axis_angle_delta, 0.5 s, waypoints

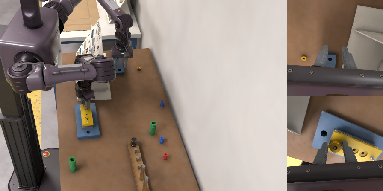R 240 62 81, 0 0 -100, 69 -72 0, 34. L 394 319 151, 0 0 -100, -96 -28 0, 32. Base. Camera 526 -1164 1401, 1 71 -70, 99 8 8

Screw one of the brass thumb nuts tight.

right position: 0.0 0.0 0.0; rotation: 0.01 0.01 -1.00 26.4; gripper: 0.0
left position: 0.0 -0.1 0.0; rotation: 0.27 0.96 0.05 0.4
base: 0.0 0.0 0.0
